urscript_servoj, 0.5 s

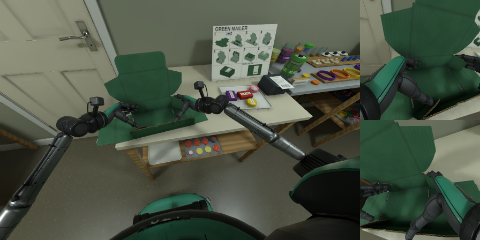R joints 28 45 -36 110 56 -40 65, 513 -62 55, -2 83 -56, 98 -9 -17, 96, tips 16 -37 106, 21 132 105, 4 130 108, -12 131 104, -31 125 83. L joints 13 36 -17 117 47 -51 52, 502 99 59, 6 -74 -67, -99 -11 4, 96, tips 17 13 123, 21 -104 125, 4 -101 126, -12 -102 122, -28 -101 104. Torso joints 233. Base. Head -11 45. Camera 136 -16 477, 59 -14 -79, -19 -98 3
servoj([0.4835, 0.7831, -0.6348, 1.9170, 0.9860, -0.7051, 1.1431]) # right
rq_move(0) # right
set_thumb([0.016, -0.037, 0.106]) # right
set_index([0.021, 0.132, 0.105]) # right
set_middle([0.004, 0.130, 0.108]) # right
set_ring([-0.012, 0.131, 0.104]) # right
set_little([-0.031, 0.125, 0.083]) # right
servoj([0.2277, 0.6310, -0.3030, 2.0383, 0.8245, -0.8956, 0.9105]) # left
rq_move(0) # left
set_thumb([0.017, 0.013, 0.123]) # left
set_index([0.021, -0.104, 0.125]) # left
set_middle([0.004, -0.101, 0.126]) # left
set_ring([-0.012, -0.102, 0.122]) # left
set_little([-0.028, -0.101, 0.104]) # left
set_torso([0.233])
set_base([0.000, 0.000, 0.0000])
set_head([-0.1931, 0.7833])

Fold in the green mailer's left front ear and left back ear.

servoj([0.4719, 0.7791, -0.6406, 1.9075, 0.9742, -0.6753, 1.1201]) # right
set_thumb([0.004, -0.029, 0.110]) # right
set_index([0.021, 0.127, 0.109]) # right
set_middle([0.004, 0.130, 0.109]) # right
set_ring([-0.012, 0.130, 0.104]) # right
set_little([-0.031, 0.126, 0.083]) # right
servoj([0.1511, 0.7609, -0.1765, 2.0265, 1.0358, -0.8521, 0.7909]) # left
rq_move(125) # left
set_thumb([0.016, -0.026, 0.128]) # left
set_index([0.021, -0.085, 0.129]) # left
set_middle([0.004, -0.093, 0.126]) # left
set_little([-0.028, -0.102, 0.104]) # left
set_base([0.000, 0.000, 0.0001])
